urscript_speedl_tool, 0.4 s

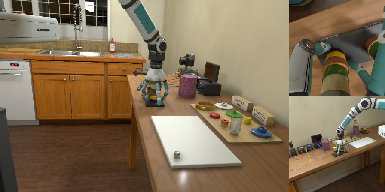R 65 309 977, 1 100 1, 89 -1 45, 55, tips 0 -36 147, 112 -36 129, 21 29 147, -21 29 147, -109 -35 133. Camera 341, 2 30 95, 100 -5 0

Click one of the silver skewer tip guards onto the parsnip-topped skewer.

speedl(in_tool([0.000, 0.005, -0.144, 0.00, 0.00, 0.00]), a=5)
rq_move(165)
set_thumb([0.000, 0.000, 0.000])
set_index([0.000, 0.000, 0.000])
set_middle([0.000, 0.000, 0.000])
set_ring([0.000, 0.000, 0.000])
set_little([-0.003, 0.000, -0.003])
